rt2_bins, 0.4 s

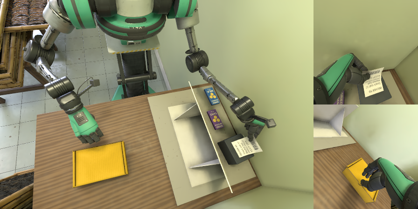R 470 -238 1005, 16 6 -99, 93 34 17, 10, tips 15 34 124, 21 59 125, 4 59 125, -12 60 122, -27 62 110. L 655 422 996, 64 0 -77, 11 -99 9, 0, tips 15 -40 124, 17 -51 125, 6 -44 66, -10 -40 59, -21 -40 53. Base. Camera 643 -112 1606, -37 21 -91, 26 96 12

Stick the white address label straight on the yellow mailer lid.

0 128 128 128 128 128 128 227 128 128 128 128 128 128 128 128 128 128 128 128 128 128 128 130 113 159 112 126 128 255 129 127 128 128 128 128 128 127 128 128 127 128 128 128 128 128 128 128
